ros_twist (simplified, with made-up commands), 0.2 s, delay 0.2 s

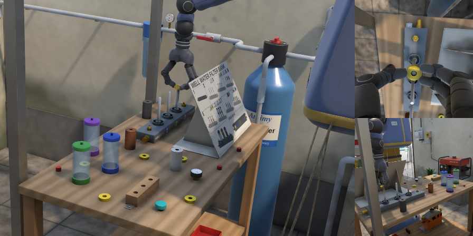R 801 -539 144, 1 2 -100, -100 0 -1, 25, tips 0 -26 159, 15 21 160, -15 22 160. Base. Camera -21 1427 798, 36 -87 -35, -91 -41 8

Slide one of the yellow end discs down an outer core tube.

twist: {linear: {x: 0.004, y: 0.000, z: -0.127}, angular: {x: 0.00, y: 0.00, z: 0.00}}
gripper: {position: 0.011}
thumb: {thumb_x: 0.000, thumb_y: 0.006, thumb_z: -0.002}
index: {index_x: 0.000, index_y: 0.000, index_z: 0.000}
middle: {middle_x: 0.000, middle_y: 0.000, middle_z: 0.000}
cmd_vel: {linear: {x: 0.000, y: 0.000}, angular: {z: 0.00}}
